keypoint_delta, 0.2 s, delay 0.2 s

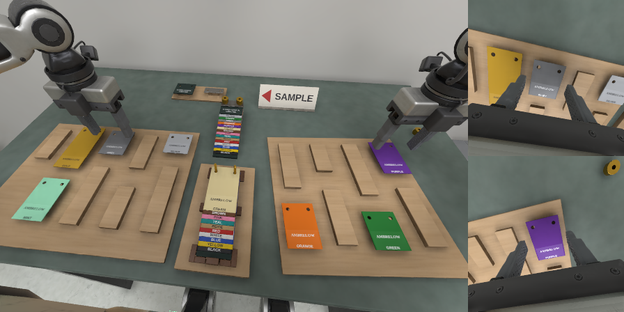R 348 324 291, 0 100 0, 100 0 -3, 66. L -278 322 330, 0 100 0, 100 0 -10, 66. Base. Head 6 52. Camera 374, 0 78 62, 100 0 0

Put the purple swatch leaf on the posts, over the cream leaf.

R499523501501500498501500499 L500500500 B500500500
